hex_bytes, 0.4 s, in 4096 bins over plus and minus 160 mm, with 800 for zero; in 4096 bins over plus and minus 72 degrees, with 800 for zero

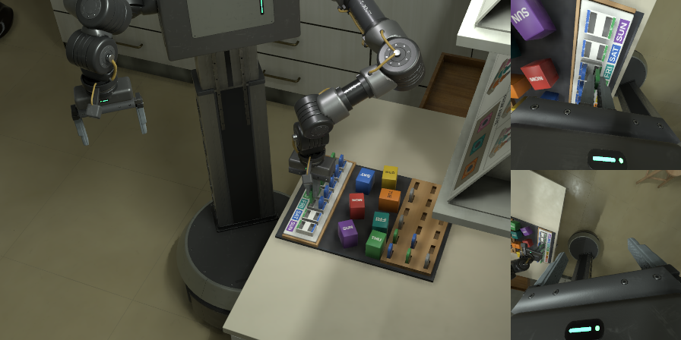R -368 1085 1187, 0 100 0, -98 0 -22, 110. L 44 1522 1398, 0 100 0, -92 0 40, 7. Base. Camera 1606, -5 71 70, 100 7 0

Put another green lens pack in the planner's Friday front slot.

8008008008008008000007FD80289A800800800FF3800800800
